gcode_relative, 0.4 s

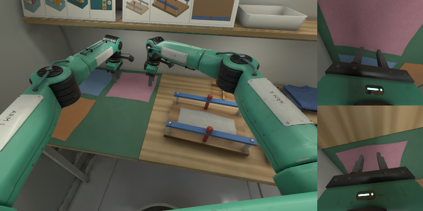R 778 -29 46, 5 13 -99, -96 30 -1, 40. L 841 176 39, 4 13 -99, -96 29 0, 40. Base. Head -6 46. Camera 138 -8 512, 69 -7 -72, -10 -99 0

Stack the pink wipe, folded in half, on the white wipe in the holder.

T1 G91 G1 X0.6 Y2.2 Z-10.0
T2 G91 G1 X-0.6 Y0.0 Z-9.2
